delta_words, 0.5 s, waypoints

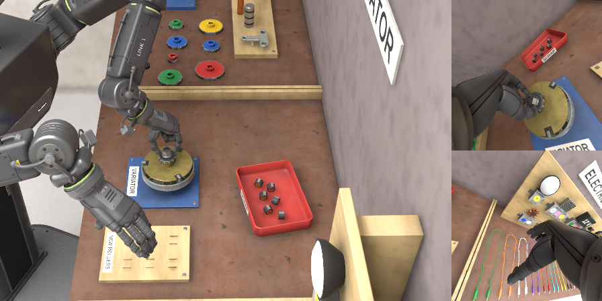R -156 893 712, 0 100 0, 92 0 -39, 81, tips 13 -10 103, 18 89 104, 3 90 105, -11 90 102, -24 88 86. L -125 1119 1146, -1 100 0, -98 -2 -21, 16, tips 13 -19 104, 13 -59 105, 5 -37 62, -8 -34 56, -18 -33 50. Base. Camera 1235, 1 70 71, 100 -1 0

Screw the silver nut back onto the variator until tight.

R right 0 L right 1 up 2 tipaway 1 ccw 45 tipright 1 close 1t499499500i500501500m500500499r500500500l500500500
